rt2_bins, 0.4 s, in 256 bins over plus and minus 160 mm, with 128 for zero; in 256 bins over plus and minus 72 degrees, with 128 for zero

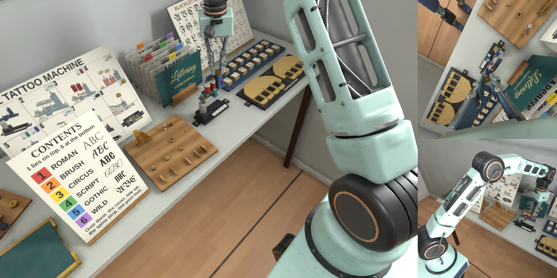R 586 -256 178, 0 -1 -100, 69 72 0, 16. Base. Camera 78 279 682, 48 -44 -76, -72 -69 -5

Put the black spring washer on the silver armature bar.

0 129 128 128 129 127 49 255 128 128 128
